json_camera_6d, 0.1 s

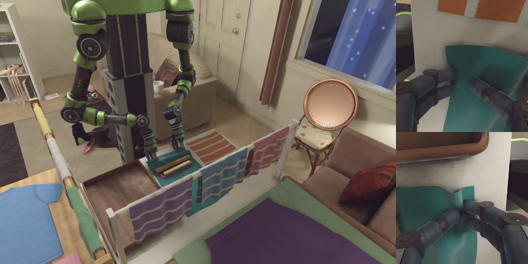R -264 158 1427, -5 80 60, -60 -51 62, 5, tips 0 -11 145, 12 11 146, -12 11 146. L -121 103 1509, -7 78 62, 60 53 -60, 19, tips 0 18 143, 12 -18 145, -12 -18 145. Base. Camera 1004, 5 -80 -59
{"right": {"position": [-0.264, 0.158, 1.427], "rotation": [-0.798, 0.329, -0.504, -0.600, -0.509, 0.617], "gripper": 0.005, "thumb": [0.000, -0.011, 0.145], "index": [0.012, 0.011, 0.146], "middle": [-0.012, 0.011, 0.146]}, "left": {"position": [-0.121, 0.103, 1.509], "rotation": [0.797, -0.331, 0.505, 0.600, 0.527, -0.602], "gripper": 0.019, "thumb": [0.000, 0.018, 0.143], "index": [0.012, -0.018, 0.145], "middle": [-0.012, -0.018, 0.145]}, "base": [0.000, 0.000, 0.000]}

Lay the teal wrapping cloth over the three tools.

{"right": {"position": [-0.264, 0.160, 1.428], "rotation": [-0.798, 0.328, -0.505, -0.600, -0.510, 0.617], "gripper": 0.010, "thumb": [0.000, -0.014, 0.145], "index": [0.012, 0.013, 0.147], "middle": [-0.012, 0.013, 0.147]}, "left": {"position": [-0.121, 0.105, 1.510], "rotation": [0.797, -0.331, 0.505, 0.600, 0.527, -0.602], "gripper": 0.035, "thumb": [0.000, 0.026, 0.146], "index": [0.012, -0.026, 0.147], "middle": [-0.012, -0.026, 0.147]}, "base": [0.000, 0.000, 0.000]}
